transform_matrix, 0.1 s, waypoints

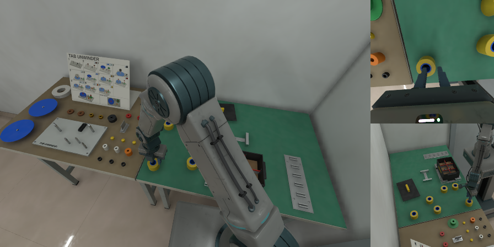R 346 360 862, 0 1 -100, -6 -100 0, 27. Base. Camera 0 163 1570, 64 11 -76, 17 -99 0
matrix: 0.998 -0.062 -0.001 0.346 -0.062 -0.998 0.005 0.360 -0.001 -0.005 -1.000 0.862; gripper: 0.027
base: 0.000 0.000 0.000

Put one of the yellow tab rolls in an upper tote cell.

matrix: 0.997 -0.073 0.009 0.346 -0.073 -0.997 0.003 0.359 0.008 -0.003 -1.000 0.844
